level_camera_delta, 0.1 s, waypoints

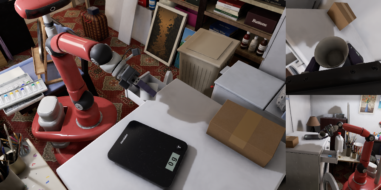R 23 579 553, 78 49 -39, 13 -74 -66, 63. Camera 1511, -1 73 69, 100 1 0

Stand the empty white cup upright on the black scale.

R490490420546537480493
